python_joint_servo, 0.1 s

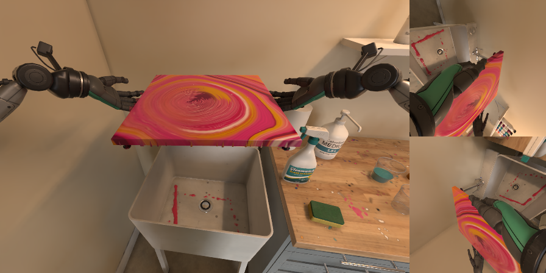R joints 48 63 -34 105 92 -48 137, 572 -197 489, 51 85 14, 43 -11 -90, 15, tips 69 88 87, 30 114 118, 6 122 125, -19 114 119, -43 97 103. L joints 44 58 -27 105 86 -53 138, 572 186 489, 50 -86 13, -43 -12 89, 16, tips 69 -87 87, 30 -114 118, 6 -122 125, -19 -115 119, -42 -97 103. Torso joints 443. Base. Head 0 38. Camera 88 0 665, 79 0 -62, 0 -100 0
right.servo_j([0.841, 1.106, -0.587, 1.837, 1.598, -0.836, 2.393])
right.gripper.move(0.015)
right.move_thumb(0.069, 0.088, 0.087)
right.move_index(0.030, 0.114, 0.118)
right.move_middle(0.006, 0.122, 0.125)
right.move_ring(-0.019, 0.114, 0.119)
right.move_little(-0.043, 0.097, 0.103)
left.servo_j([0.773, 1.010, -0.473, 1.841, 1.501, -0.922, 2.400])
left.gripper.move(0.016)
left.move_thumb(0.069, -0.087, 0.087)
left.move_index(0.030, -0.114, 0.118)
left.move_middle(0.006, -0.122, 0.125)
left.move_ring(-0.019, -0.115, 0.119)
left.move_little(-0.042, -0.097, 0.103)
torso.move(0.443)
base.move(0.000, 0.000, 0.000)
head.move(-0.001, 0.663)

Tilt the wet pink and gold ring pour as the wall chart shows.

right.servo_j([0.850, 1.107, -0.592, 1.848, 1.592, -0.852, 2.420])
right.gripper.move(0.014)
right.move_index(0.029, 0.114, 0.118)
right.move_middle(0.006, 0.120, 0.125)
right.move_little(-0.042, 0.095, 0.103)
left.servo_j([0.777, 1.021, -0.467, 1.843, 1.517, -0.941, 2.407])
left.gripper.move(0.014)
left.move_middle(0.006, -0.119, 0.126)
left.move_little(-0.042, -0.096, 0.104)
